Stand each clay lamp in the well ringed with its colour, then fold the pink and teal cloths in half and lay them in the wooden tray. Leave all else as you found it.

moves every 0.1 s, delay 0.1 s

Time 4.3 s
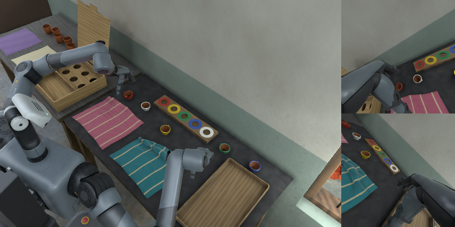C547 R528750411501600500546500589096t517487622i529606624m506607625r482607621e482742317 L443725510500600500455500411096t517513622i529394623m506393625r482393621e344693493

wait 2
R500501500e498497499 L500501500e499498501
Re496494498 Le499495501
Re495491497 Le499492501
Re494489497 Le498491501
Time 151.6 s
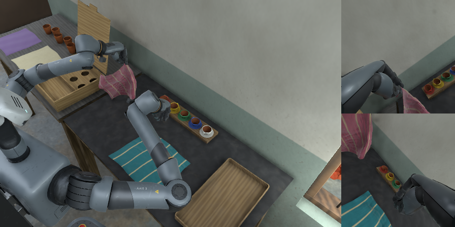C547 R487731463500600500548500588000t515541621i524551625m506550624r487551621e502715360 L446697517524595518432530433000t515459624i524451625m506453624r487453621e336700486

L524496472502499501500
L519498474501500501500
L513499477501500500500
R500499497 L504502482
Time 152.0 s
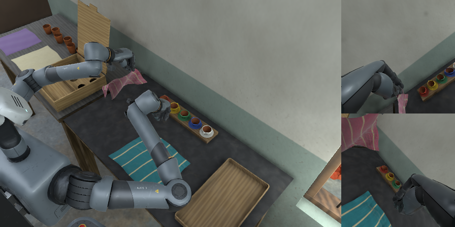C547 R487731463500600500548500588000t515541621i524551625m506550624r487551621e502715360 L454699508521596520432529433000t514460624i524452624m506453624r487453621e345699486

L496505486e493503500
Ri500502500 L488509491500501500500e485504501
L482512495e480509500
L479515499e476511499
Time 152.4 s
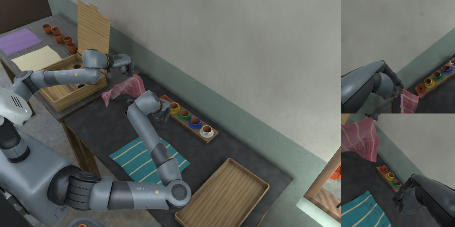C547 R487731463500600500548500588000t515541621i524551625m506550624r487551621e502715360 L451704503521595521431530434000t514460624i523453624m506452625r487453621e343701486

R500499500 L477516501e472509498
L476519500e472511497
L477519501e473510496
L478520502e475508495
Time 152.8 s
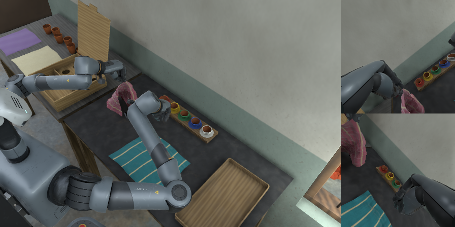C547 R487731463500600500548500588000t515541621i524551625m506550624r487551621e502715360 L442711503521595521431530434000t514460624i523453624m506452625r487453621e332706486

L478521502
R499499500 L477520501500499500500
Ri500503500 L478519501
L479519501
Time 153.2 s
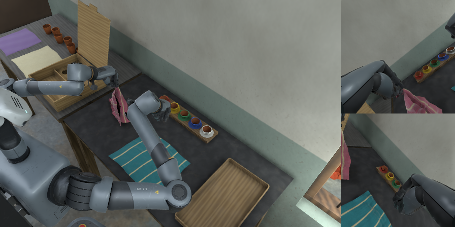C547 R487731463499600500548500588000t515541621i524551625m506550624r487551621e502715360 L432720504521595521432530433000t514460624i523453624m506452625r487453621e320710483

L479519501
L479518501
L480517501
L483515500
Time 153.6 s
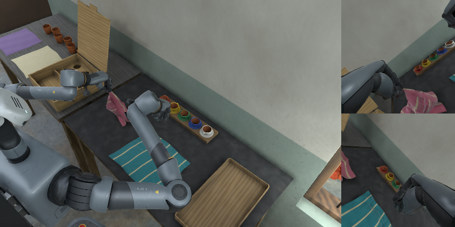C547 R486731463499600500548500588000t515541621i524551625m506550624r487551621e502715360 L423728505521595521432530433000t514460624i523453624m506452625r487453621e309712478

L487511500
R501500500 L491507501
L494506501
L497503500
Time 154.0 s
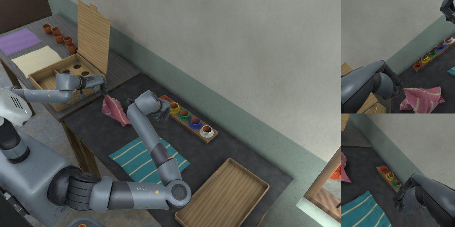C547 R487731463500600500548500588000t515541621i524551625m506550624r487551621e502715360 L417732505521595521432530433000t514460624i523453624m506452625r487453621e301712475

hold
hold
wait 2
L500497504
Ri500502500 L499492508
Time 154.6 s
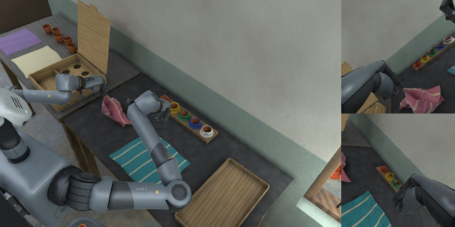C547 R487731463500600500548500588000t515541621i524551625m506550624r487551621e502715360 L417733505521595521432530433000t514460624i523453624m506452625r487453621e301712474

L499486514
L498482520
L498477526e503486504
L498473530e504483505
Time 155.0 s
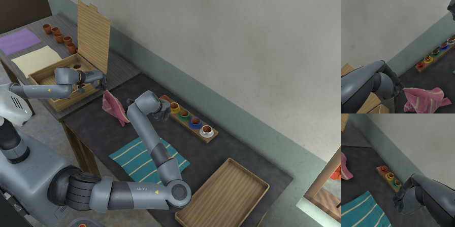C547 R487730463500600500548500588000t515541621i524551625m506550624r487551621e502715360 L417728511521596521432530433000t514460624i523453624m506452625r487453621e301709475

L497471531
L497471531
L498471531
Ri500503500 L498471532
